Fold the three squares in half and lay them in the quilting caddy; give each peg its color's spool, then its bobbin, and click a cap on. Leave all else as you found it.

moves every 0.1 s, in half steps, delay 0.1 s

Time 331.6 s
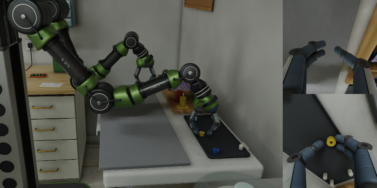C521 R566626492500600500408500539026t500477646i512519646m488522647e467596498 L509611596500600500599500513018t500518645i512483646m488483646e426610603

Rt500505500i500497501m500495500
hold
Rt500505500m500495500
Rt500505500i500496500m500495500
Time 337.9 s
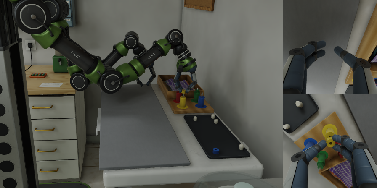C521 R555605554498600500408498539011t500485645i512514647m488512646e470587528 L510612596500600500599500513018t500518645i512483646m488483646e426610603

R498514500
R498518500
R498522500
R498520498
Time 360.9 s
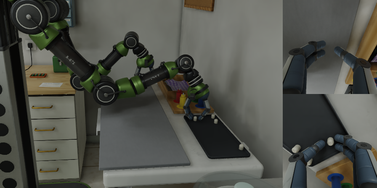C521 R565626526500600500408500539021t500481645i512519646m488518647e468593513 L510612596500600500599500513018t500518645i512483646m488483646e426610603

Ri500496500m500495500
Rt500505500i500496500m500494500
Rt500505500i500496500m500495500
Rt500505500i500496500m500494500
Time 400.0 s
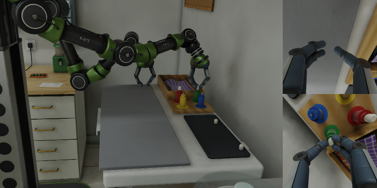C521 R575605574503600496408504539008t500487646i512512647m488511646e483561541 L509612596500600500599500513018t500518645i512483646m488483646e426611603

Rt500498500i500502500m500503500
R496496500i500503500
Rm500503500
R496490500502500500500m500501500
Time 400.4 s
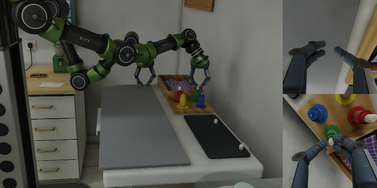C521 R575605574503600496408504539012t500485646i512515647m488514646e483561541 L510612596500600500599500513018t500518645i512483646m488483646e426611603

R496488500502500502500i500500499
R494484498504500502500
R494482500504500504500t500503499i500495499m500496500
R492484500506500504500t500504498i500497499m500498499
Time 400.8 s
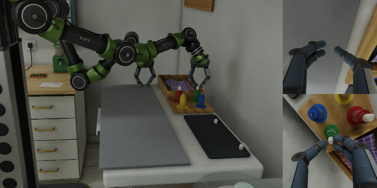C521 R575604574502600497408503539013t500485646i512515647m488515646e483560540 L510612596500600500599500513018t500518645i512483646m488483646e426611603

R494486500t500504500i500497500m500497500
R494492500506500502500t500504500i500496500m500496500
Rt500503501
R496496498t500504500i500496500m500496500
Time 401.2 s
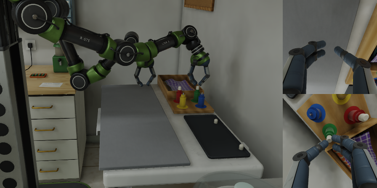C521 R574602575500600499408500539006t500489645i512512646m488512646e483560540 L510612596500600500599500513018t500518645i512483646m488483646e426611603

Rt500504500i500496500m500495500
Rt500504500i500496500
Rt500501500i500501500m500499500
Rt500504499i500498499m500498499
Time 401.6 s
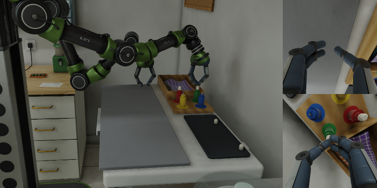C521 R574602575500600500408500539000t500493645i512507646m488507647e483560540 L510612596500600500599500513018t500518645i512483646m488483646e426611603

Rt500507497i500495498m500495498
Rt500508496i500493497m500494497
R496500498i500494498
R496502498t500501500i500499500m500499500
R496504498
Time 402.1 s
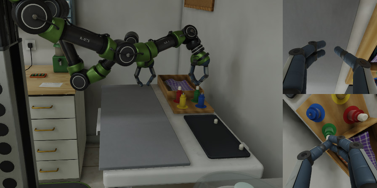C521 R574602575500600500408500539000t500497644i512505645m488505645e483560540 L510612596500600500599500513018t500518645i512483646m488483646e426611603

R498506500
R498506500
R498508500
R496512498t500504498i500496499m500496498
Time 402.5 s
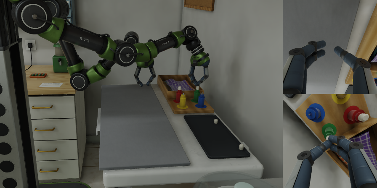C521 R574603575500600500408500539000t500496645i512505646m488506646e483561540 L509612596500600500599500513018t500518645i512483646m488483646e426611603

R496516498t500507497i500494498m500494498
R496518498t500506497m500494497
R496522500
R494524500
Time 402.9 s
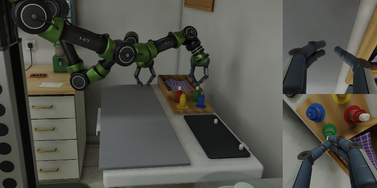C521 R574603575501600501408500539000t500498643i512505646m488505646e483560540 L509612596500600500599500513018t500518645i512483646m488483646e426610603

R494526500m500495498
R494526500
R494526500
R494526500
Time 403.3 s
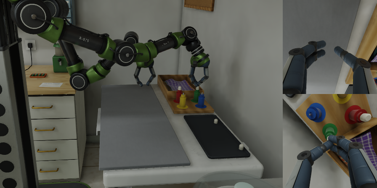C521 R575603575501600501408501539000t500499642i512505646m488505646e483560540 L509611596500600500599500513018t500518645i512483646m488483646e426610603

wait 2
R494520500t500502500i500496498m500496498
R494516500m500496499
R494510500t500501501i500497499m500497499
R494504500t500500501
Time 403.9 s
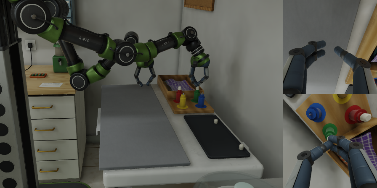C521 R575603575501600500408500539000t500498643i512505646m488505646e483560540 L509612596500600500599500513018t500518645i512483646m488483646e426611603

R494498500i500498499m500497499
R494496500i500498499m500498499
R496496500t500498501i500500499m500500499
R496494500t500495501i500502500m500502500
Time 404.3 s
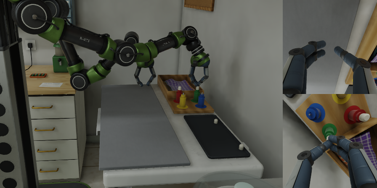C521 R574603575500600500408500539000t500497644i512505646m488505646e483560540 L510612596500600500599500513018t500518645i512483646m488483646e426611603

R498494498t500488502i500508501m500508501
R500496496t500492501i500505501m500505501
R502498496t500490501i500509501m500509501
R502502496m500506500
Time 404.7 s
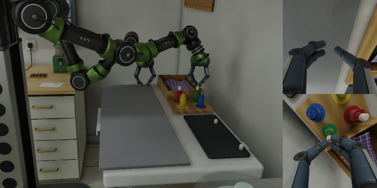C521 R574603575500600500408500539006t500488646i512511647m488511647e483560540 L509612596500600500599500513018t500518645i512483646m488483646e426611603

R500504498
R500508498
R498510498
R498512498
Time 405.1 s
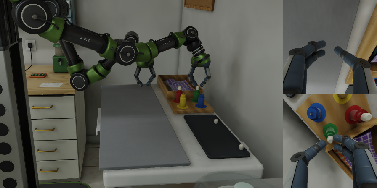C521 R575604575500600500408499539016t500483646i512516647m488516647e484560540 L510612596500600500599500513018t500518645i512483646m488483646e426611603

R496512498
R496512498
hold
R498504500
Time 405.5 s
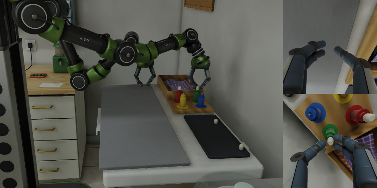C521 R575606574500600500408499539016t500483646i512516647m488516647e483560539 L510612596500600500599500513018t500518645i512483646m488483646e426611603

R498502500
Rt500506500i500494500m500495500
hold
Rt500506500i500494500m500495500
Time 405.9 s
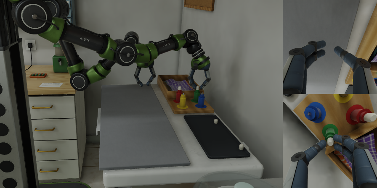C521 R575607575500600500408500539012t500485646i512514647m488514647e483560539 L510612596500600500599500513018t500518645i512483646m488483646e426611603

Rt500501499i500493499m500495500
Ri500499499m500495500
Rm500495500
Rm500494500
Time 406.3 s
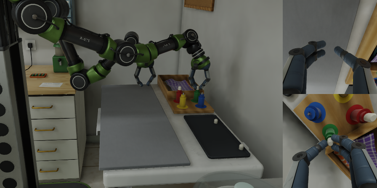C521 R575607575500600500408499539007t500486646i512512647m488509647e483560539 L509612596500600500599500513018t500518645i512483646m488483646e426611603

Rt500505499i500494499m500498499
Ri500494499m500500499
hold
Rm500499499
hold
Rt500504498
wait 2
R496496498
R496494498
hold
R498492498
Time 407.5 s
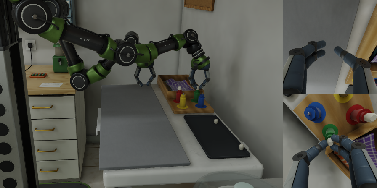C521 R575607575500600500408499539005t500487646i512511648m488508646e483560539 L510612596500600500599500513018t500518645i512483646m488483646e426611603

hold
R498490498
hold
hold
hold
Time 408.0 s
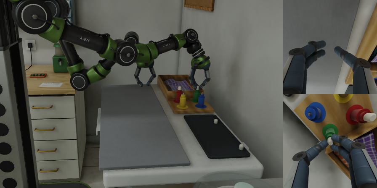C521 R575606575500600500408499539005t500487645i512512648m488508646e484560539 L510612596500600500599500513018t500518645i512483646m488483646e426611603

R496494498t500503499i500495498
Rt500501500i500498499m500499500
Rt500499500i500501500m500501500
Rt500498500i500502500m500502500
Ri500502500
hold
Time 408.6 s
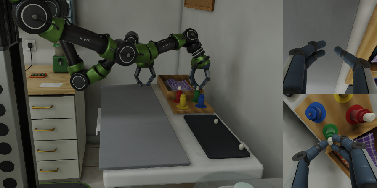C521 R575606575500600500408500539008t500486646i512513648m488509647e483560539 L510612596500600500599500513018t500518645i512483646m488483646e426611603

Rt500498500i500503500m500503500
Rt500499500
hold
Ri500501499m500503500
Rt500499500m500504500
hold
